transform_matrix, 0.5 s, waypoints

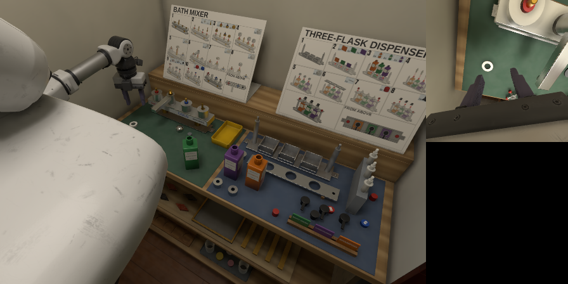R 719 312 115, -1 -1 -100, 36 -93 0, 51. Camera 97 -315 676, 66 30 -69, 40 -91 -1
matrix: 0.934 0.358 -0.011 0.719 0.358 -0.934 -0.009 0.312 -0.014 0.004 -1.000 0.115; gripper: 0.051

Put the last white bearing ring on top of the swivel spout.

matrix: 0.901 0.433 0.006 0.694 0.433 -0.902 0.000 0.337 0.005 0.003 -1.000 0.082
